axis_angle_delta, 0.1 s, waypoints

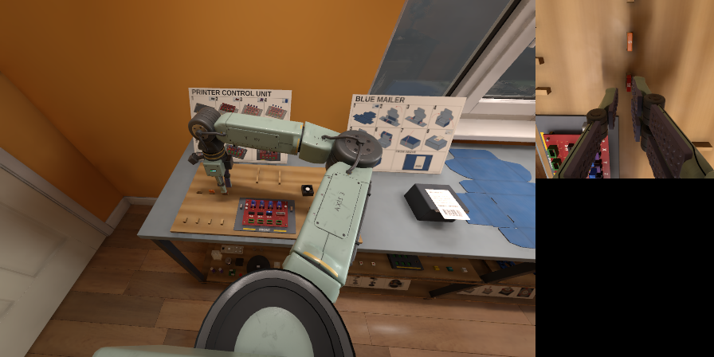R 636 190 67, -1 -1 -100, 100 1 -1, 15. Base. Head 4 48. Camera 235 6 567, 67 5 -74, 7 -100 0

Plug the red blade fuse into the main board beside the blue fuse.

position: 0.4 0.8 -0.8; rotation: 0.62 -0.60 -0.51 0.9
base: 0.0 0.0 0.0
head: 0.4 0.0
